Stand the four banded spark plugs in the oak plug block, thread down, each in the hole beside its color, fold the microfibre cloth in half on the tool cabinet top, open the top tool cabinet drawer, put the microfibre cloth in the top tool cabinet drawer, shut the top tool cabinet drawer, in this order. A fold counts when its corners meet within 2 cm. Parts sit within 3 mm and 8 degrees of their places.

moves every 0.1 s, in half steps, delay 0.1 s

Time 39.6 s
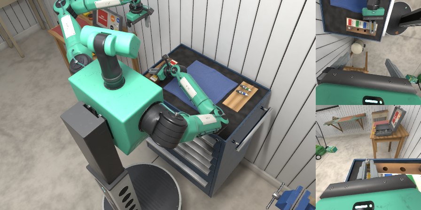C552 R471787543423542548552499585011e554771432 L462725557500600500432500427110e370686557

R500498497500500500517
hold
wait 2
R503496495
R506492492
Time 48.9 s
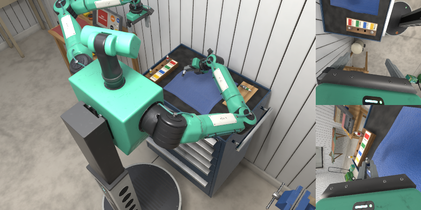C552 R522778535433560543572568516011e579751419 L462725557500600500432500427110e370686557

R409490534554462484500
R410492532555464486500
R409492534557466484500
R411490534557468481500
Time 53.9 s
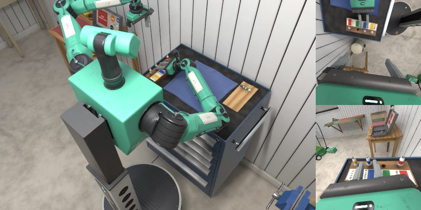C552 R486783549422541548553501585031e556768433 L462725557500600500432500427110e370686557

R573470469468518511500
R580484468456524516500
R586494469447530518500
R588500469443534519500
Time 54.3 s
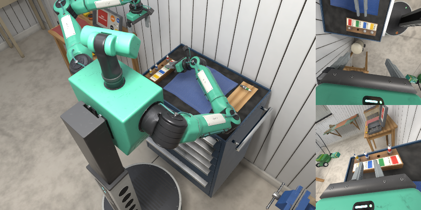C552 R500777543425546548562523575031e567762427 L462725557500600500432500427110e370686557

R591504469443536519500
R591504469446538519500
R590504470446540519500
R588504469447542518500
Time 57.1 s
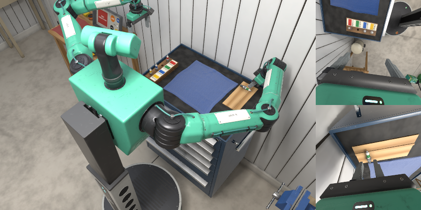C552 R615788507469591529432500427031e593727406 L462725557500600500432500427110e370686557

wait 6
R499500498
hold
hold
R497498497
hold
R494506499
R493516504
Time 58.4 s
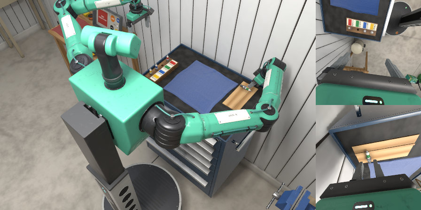C552 R615788507469591529432500427031e593727406 L462725557500600500432500427110e370686557

R489530506
R489538506
R491538502
R494530499
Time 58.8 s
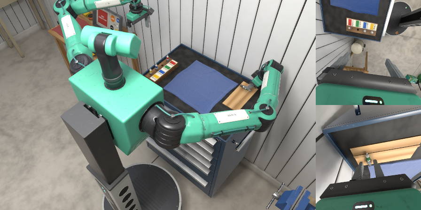C552 R614794509469591528432500427031e592729408 L462725557500600500432500427110e370686557

R497520497
R499512498
R499504498
hold
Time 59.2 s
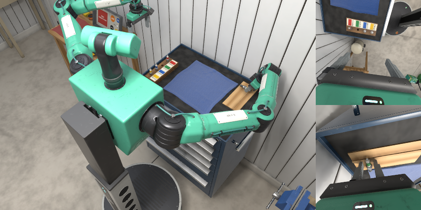C552 R613799509469591529432500427031e591732409 L462725557500600500432500427110e370686557

hold
R500498497500500497469
hold
R499498496500500500500
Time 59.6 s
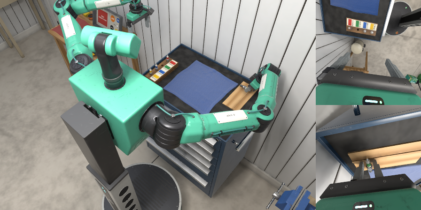C552 R613799509470591529432500427017e591732409 L462725557500600500432500427110e370686557

hold
hold
hold
R499488498
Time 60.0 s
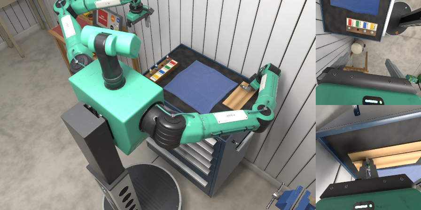C552 R613799509469591529432500427011e591732409 L462725557500600500432500427110e370686557

R499478498
R493464501503496500500
R484456503504490499500
R468454511510478497500
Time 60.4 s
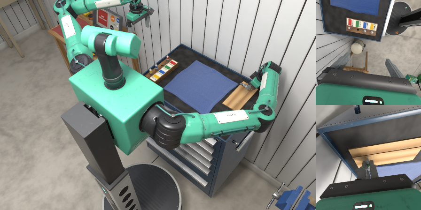C552 R612795509469591529433501425011e592730408 L463725557500600500432500427110e370686557

R450456521517466496500
R430466529525454495500
R417478532531444493500
R411484534533440493500
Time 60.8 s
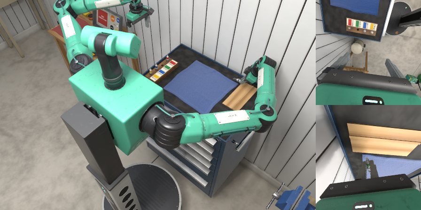C552 R601787514464588532457515411011e592729407 L462725557500600500432500427110e370686557

R410484535535440492500
R408486536538440490500
R408484536540442488500
R410486535540444488500
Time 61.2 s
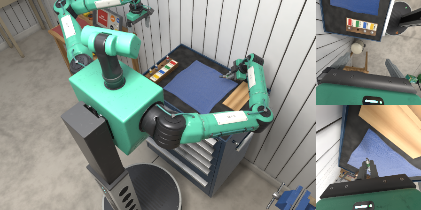C552 R582784523455582536500540408011e590733409 L462725557500600500432500427110e370686557

R410486535541444490500
R410486535542446489500
R411488534544448487500
R410486535547448488500
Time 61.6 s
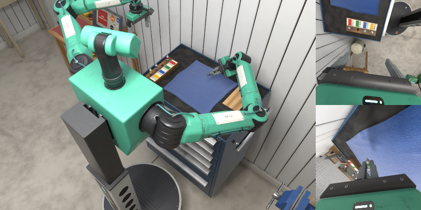C552 R563782530447575540537563432011e587738414 L462725557500600500432500427110e370686557

R410488535548448486500
R410486535550452485500
R409488534549452483500
R411488534551454484500
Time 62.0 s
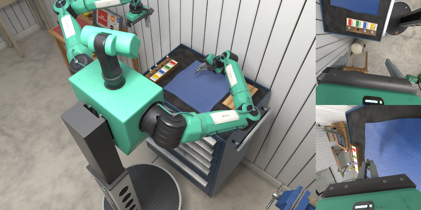C552 R544780538439567543563574475011e582744420 L462725557500600500432500427110e370686557

R413490535551454484500
R411490534553456482500
R410488535554458484500
R411490534556460483500
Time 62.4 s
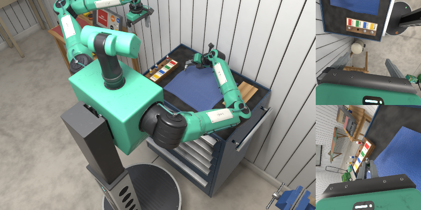C552 R525778546432558545572565524011e575750427 L462725557500600500432500427110e370686557

R413490533556462483500
R411492534557464481500
R413492533557464481500
R417494532556468483500
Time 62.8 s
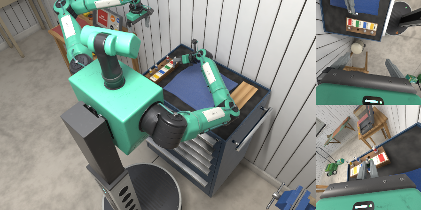C552 R506776554426549547566537565011e565756435 L462725557500600500432500427110e370686557

R423498529551472484500
R437504524541480487500
R454508517528486490500
R474510509515492496500
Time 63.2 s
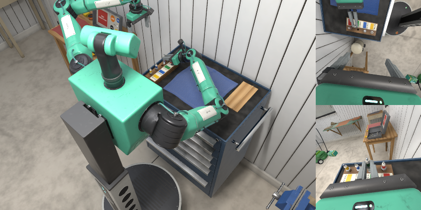C552 R491777561422541548554505584011e554761442 L462725557500600500432500427110e370686557

R487508503
R496502498503500500500
R497498497
hold
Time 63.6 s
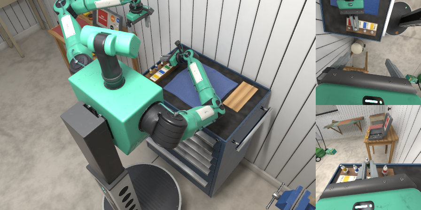C552 R489779562422540548552500585011e551763443 L462725557500600500432500427110e370686557

hold
R500498497
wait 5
R502496496
hold
hold
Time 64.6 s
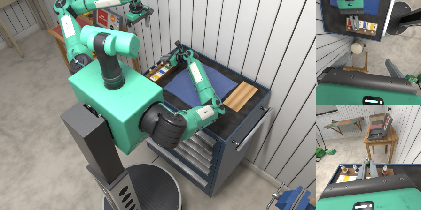C552 R489779562422540548553500585011e551763443 L462725557500600500432500427110e370686557

hold
R499500496
R499504496499500498500
R500510497500500497500
R502512496
R502516496
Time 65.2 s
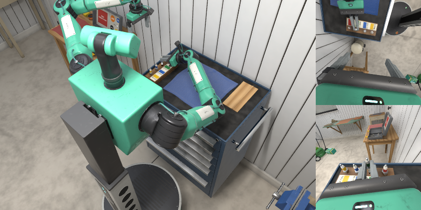C552 R489780562422541548552500585011e551763443 L462725557500600500432500427110e370686557

R500518497
R499520496
R499522496
R500520497
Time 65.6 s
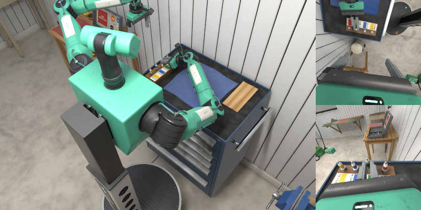C552 R489784562422541548552500585011e549765443 L462725557500600500432500427110e370686557

R500514497
hold
hold
hold
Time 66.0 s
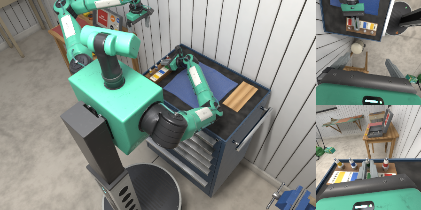C552 R489787562422541548552500585011e548766443 L462725557500600500432500427110e370686557

R500498497500500500517
hold
hold
hold
R502496493
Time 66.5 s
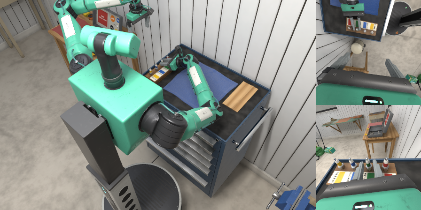C552 R489788562422541548552500585028e548766443 L462725557500600500432500427110e370686557

R508494491
R515486487
R524474483
R536464471499500498508
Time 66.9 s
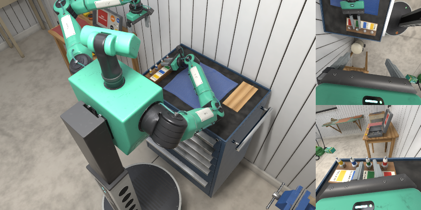C552 R491786561422541548553500585028e550766442 L462725557500600500432500427110e370686557

R544460459496500495500
R550464444491502489500
R552474428487502485500
R555486413484502477500 L502502493500500500460
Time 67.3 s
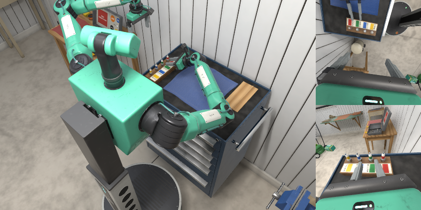C552 R501779552425547547554501584036e560762435 L462725557500600500432500427110e370686557

R554500402478502474500 L505508491500500500460
R556508395476504471500 L513522481500500500460
R557512393475504469500 L523540471502500499460
R557514393475504466500 L532558461502500499474
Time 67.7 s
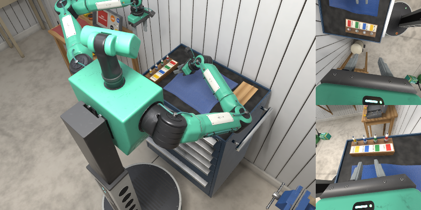C552 R512779531438567541556502582036e576753422 L464729555500600500432500427052e371687557

R559514392475504466500 L539572453
R559516392476506468500 L542580447502500499500
R559516392476506468500 L545584445e556514518
R559516392476506468500 L545588445e564512518
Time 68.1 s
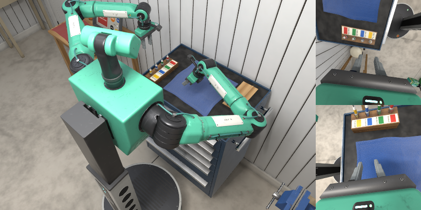C552 R525782510458585530561502579036e586744410 L473745545501600501432501427036e379690560

R557516393476506468500 L545586448502500499500e566522518
R559518392476506468500 L544588446e571532517
R559516392476506468500 L542588447e575534513
R557516396477506469500 L541590449500500497500e573538510
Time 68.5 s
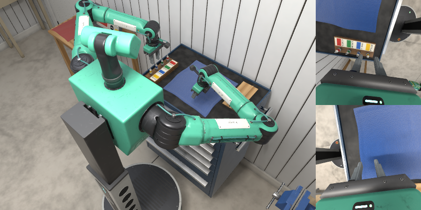C552 R537786488480596517565500576036e592736398 L482764534501600501432501427036e393694564

R552516406480504470500 L542590450e578540506
R542514424483504476500 L539584453503500497500e573542504
R528510446488504482500 L532572461e565540501
R517504468493502488500 L526556468
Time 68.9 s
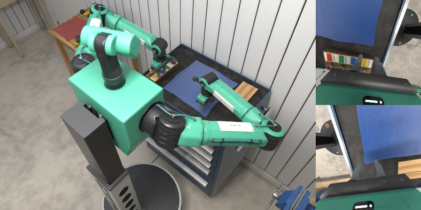C552 R547789470499600505568497574036e595731388 L491782524502600503432503427036e409702565

R507502484 L516538479
L508520488
L501508494
hold
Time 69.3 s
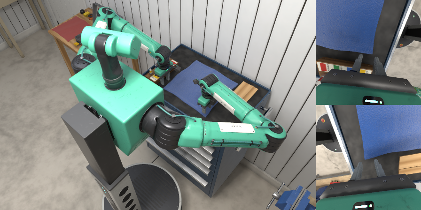C552 R549790467503600503568496573036e596730386 L495790521502600503432503427036e417708565

L499498498
hold
R499498498
hold
R497498500
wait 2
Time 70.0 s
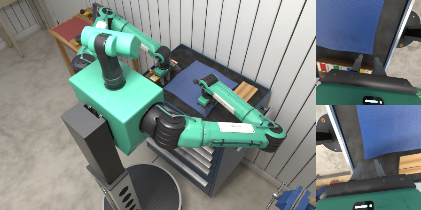C552 R549790467502600503568496573036e596730386 L495790521502600503432503427036e417708565

hold
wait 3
R497512500 L499512496
R494528499 L501526494
R494544499 L502542493499500498500
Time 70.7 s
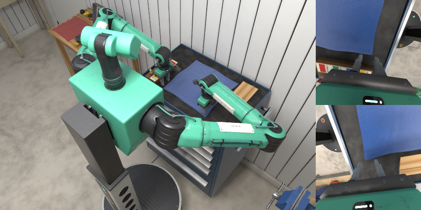C552 R548792467502600503568496573036e595731386 L495792520502600503432503427036e417708565

R494550499 L501550492
R496544498 L499546493
R496534498 L499534496
R499522498 L499520498
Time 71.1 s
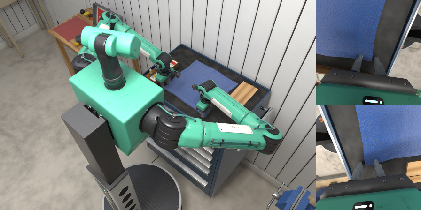C552 R548801468502600502568496573036e594736386 L495801519503600502432503427036e419714564

R499514498 L499512498
L499508498
hold
hold
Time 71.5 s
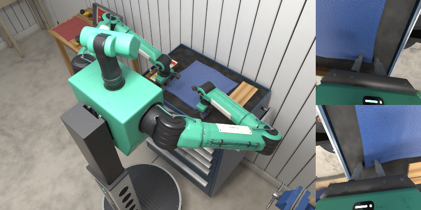C552 R548803468503600504568495573036e594737386 L495803519503600503432504427036e419716564

R499508498
R499506498497500503493 L499506498498500501492
R501506502 L500506500
R503506503498500501490 L503506503498500501490
R504506505 L504506505
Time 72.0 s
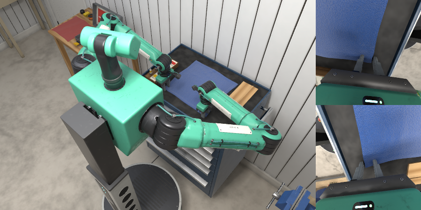C552 R548803468503600503568496573021e594737387 L496803520504600503432505427021e419716564

R503508503498500501490 L504506505498500501490
R507508505 L505508506498500501490
R507508505498500501495 L502508506498500501495
R505506503498500501495 L502506506500500500495
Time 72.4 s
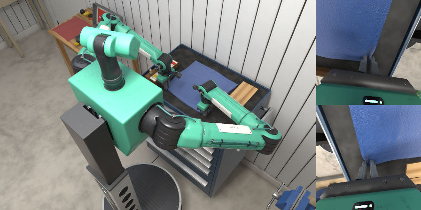C552 R549802469503600503568496573007e594737387 L497803521504600502432504427005e420716564

R504506502
R501504502 L500504503
R501502502 L500500503
R500498500 L498498501500500503490
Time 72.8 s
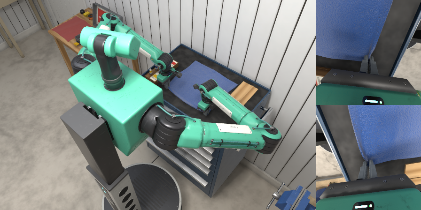C552 R550802470502600503568497573007e594736388 L497803521504600502432504427005e420716564

L497496500
R500498497
R500498497500500500490
R499498498
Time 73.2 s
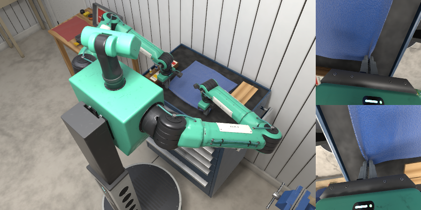C552 R550802470502600502568497573006e594736388 L497802521502600502432503427004e420715564

hold
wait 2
R500494500 L501492502
R503484503 L504484505e506484501
R509470508498502501500 L509470511498500501500
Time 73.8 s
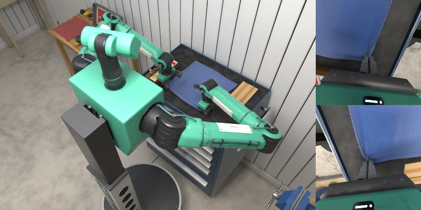C552 R550801470502600502568497573004e594736388 L497802522502600502432503427004e420715564

R514458514497502503500 L514458514497500503500
R522450523495500504500 L522448523497500503500
R531444534495500504500 L529446533495500504500
R541444544495500504500 L539446541495500504500
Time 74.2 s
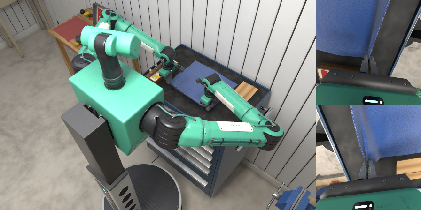C552 R553794473500600501568499573004e595732390 L501794525501600500432501427004e421710564

R550448552495500504500 L548450549495500507500
R555460558494500505500 L554458556495500507500
R560468564494500505500 L561466561495500504500
R564482569495500504500 L560482564495500504500
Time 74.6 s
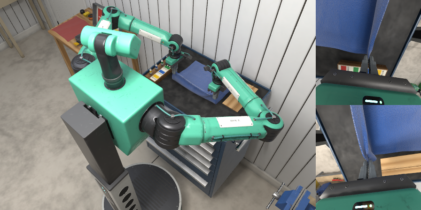C552 R563783484497600497568505573004e595727397 L511784535497600496432495427004e426706564

R564492569497500503500 L560492564495500504500
R563502567497500503500 L561502561495500504500
R559508563495500504500 L558510558495500504500
R553516555495500504500 L550516552498500504500e566512477
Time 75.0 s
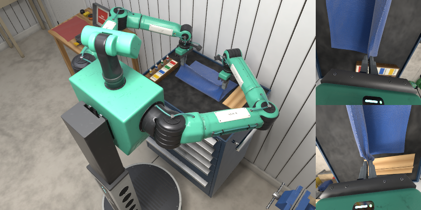C552 R577781499493599493568510573004e593725409 L524782549494600492433490427004e436707561

R545518546 L541518544498500504500e561516476
R532514533499500498500 L530512530e546514480
R518508519499500498500 L516508516
R506502508 L506500508
